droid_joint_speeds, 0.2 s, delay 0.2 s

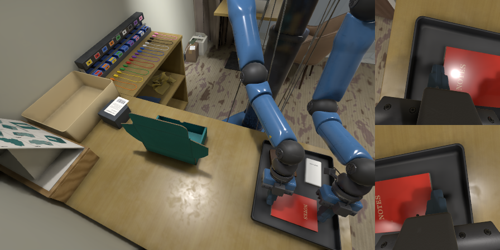R joints -43 47 42 -10 -67 31, 611 233 842, 39 15 -91, 26 -97 -5, 0. L joints 23 14 97 6 -88 -8, 569 394 841, 41 5 -91, 22 -97 5, 0. Torso joints 641. Base. Camera 874 109 1543, -45 -38 -81, -56 82 -8

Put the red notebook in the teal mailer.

[0.01, -0.05, 0.34, 0.06, -0.29, -0.09, 1.00, 0.00, 0.06, 0.17, 0.00, -0.23, 0.03, 1.00, 0.000, 0.000, 0.000, 0.00]
